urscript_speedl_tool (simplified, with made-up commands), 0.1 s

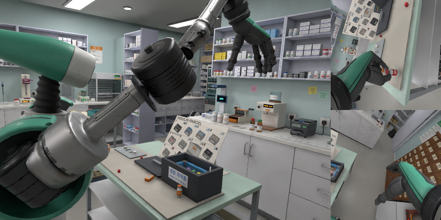R 237 -33 669, 0 100 0, 93 0 38, 96, tips 15 -12 123, 21 106 124, 4 106 125, -13 107 122, -28 104 102. L -419 456 1364, 8 94 33, -99 4 14, 5, tips 15 -31 124, 16 -60 126, 7 -43 73, -9 -40 65, -21 -39 59. Base. Camera 523, 1 15 99, 100 -4 0

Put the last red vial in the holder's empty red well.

right: speedl(in_tool([0.000, 0.000, 0.000, 0.00, 0.00, 0.00]), a=5)
right: rq_move(0)
right: set_thumb([0.000, 0.000, 0.000])
right: set_index([0.000, 0.000, 0.000])
right: set_middle([0.000, 0.000, 0.000])
right: set_ring([0.000, 0.000, 0.000])
right: set_little([0.000, 0.000, 0.000])
left: speedl(in_tool([-0.009, -0.039, -0.070, 0.00, 0.00, 0.00]), a=5)
left: rq_move(255)
left: set_thumb([0.000, 0.000, 0.000])
left: set_index([0.000, 0.000, 0.000])
left: set_middle([0.000, -0.001, -0.010])
left: set_ring([0.000, 0.000, 0.000])
left: set_little([0.000, 0.000, 0.000])
set_base([0.000, 0.000, 0.00])
